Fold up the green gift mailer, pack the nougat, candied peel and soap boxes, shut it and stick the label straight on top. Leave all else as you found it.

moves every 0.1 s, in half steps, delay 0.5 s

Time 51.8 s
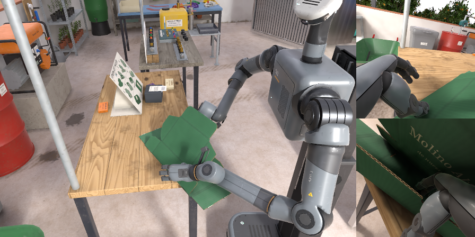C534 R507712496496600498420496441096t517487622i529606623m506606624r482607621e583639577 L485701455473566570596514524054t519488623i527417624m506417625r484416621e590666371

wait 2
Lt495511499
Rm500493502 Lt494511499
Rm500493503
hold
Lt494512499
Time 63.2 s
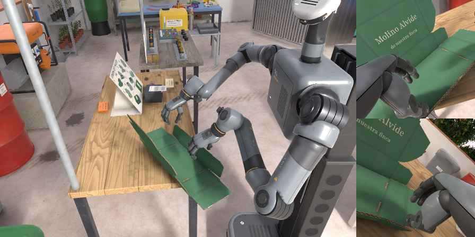C534 R485689530488599496405487472025t517528622i525567624m506571624r485571621e587620586 L517688474499597524597495526056t517490624i527417624m506417625r484416621e565663380

R501502501500502500500 L500546500
L500526500
hold
R494502500 Lm500499501r500498501
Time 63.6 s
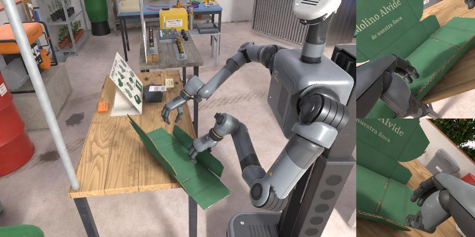C534 R485688530488599496405487472030t516524623i526570625m506570624r485571621e587620586 L517706479501598521596493526056t517490624i527417624m506417625r484416621e565665388

hold
Lm500498501r500497502
hold
R497500500
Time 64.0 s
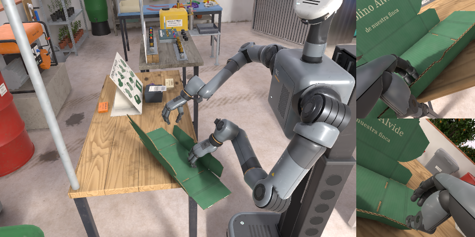C534 R486688530487599496405487473031t516524623i526571625m506570624r485571621e587620586 L517709479499598521596495526056t517490624i527417624m506417624r484417620e566666388

R497500500 L501522499m500498501r500497502
Lr500496502
Lm500497501
Lr500496502
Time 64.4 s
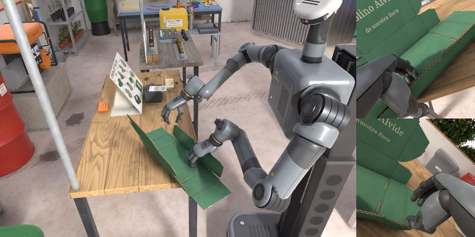C534 R485689530487599496405487473031t516524623i526571625m506570624r485571621e587620586 L517709479499598520596496526056t517490624i527417624m506417624r484418620e566666388

Lm500497501r500496502
R501520504 Lr500495502
R507550510500498500500
R504568510499498501500 Lm500497501
R493566507 Lr500495502
R475548496500500500500
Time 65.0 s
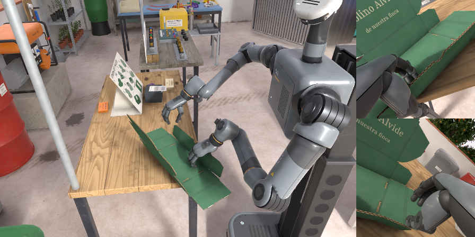C534 R485688530487599496405487473031t516524623i526571625m506570624r485571621e587620586 L517709479499598520596496526057t517490624i527417624m506417624r484417620e566666389

R457524480502498496500
R450506464502496493500e441510481
R454496450503496492500t501500500e439506478 Lr500495502
R468494442505496490500e446508477
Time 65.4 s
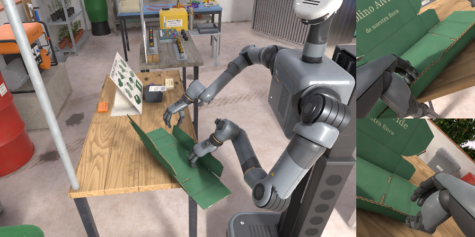C534 R487697532487599496405486472031t516523623i526571625m506570624r485571621e589625585 L517709479499598519596496526057t517490624i527417624m506416625r484417621e566666389

R486492434505496487500e456508478
R507496434505496485500t502502500e464506482 Lr499494502
R525500439505496485500e474502486
R539506451506496483500m500500501e486502491
